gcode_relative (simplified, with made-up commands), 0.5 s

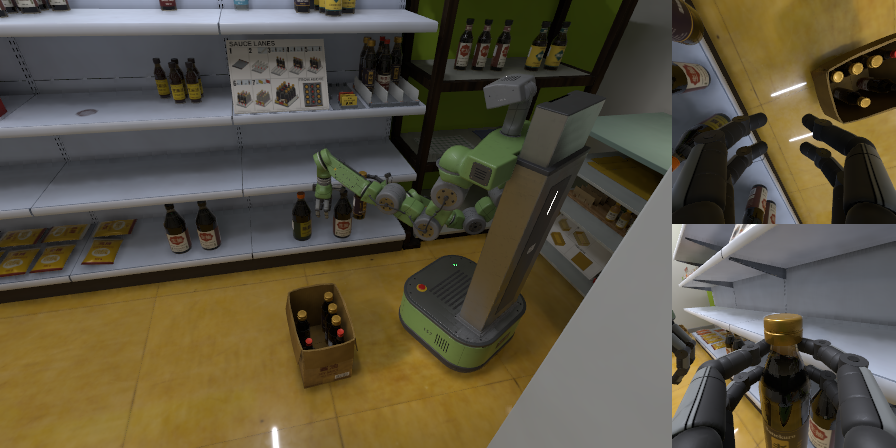R 557 162 630, 95 30 -1, 30 -95 0, 24, tips 18 -19 145, 18 20 145, -18 31 146, -18 -31 146. L 544 396 569, 0 0 -100, -68 74 -1, 38, tips 18 27 147, 18 -27 147, -18 -27 146, -18 27 146. Base. Camera -497 1189 1489, 61 -51 -60, -62 -78 3

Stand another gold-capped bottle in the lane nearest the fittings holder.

T1 G91 G1 X-4.1 Y-57.8 Z102.7 A0.0 B-0.2 C-5.4 S8.7
T2 G91 G1 X-68.1 Y91.7 Z-40.2 A0.4 B-0.1 C8.1 S38.3
